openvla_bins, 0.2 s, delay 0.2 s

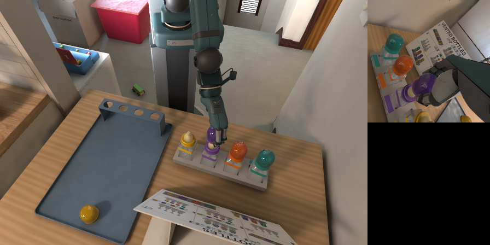R 103 35 727, -2 59 80, 21 79 -58, 47, tips 15 16 124, 21 78 125, 4 78 125. Base. Camera 812, 2 -60 -80

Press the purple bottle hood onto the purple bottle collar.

127 139 143 128 128 128 88 128 128 128 128 128 128 128 128 128 128 128 128
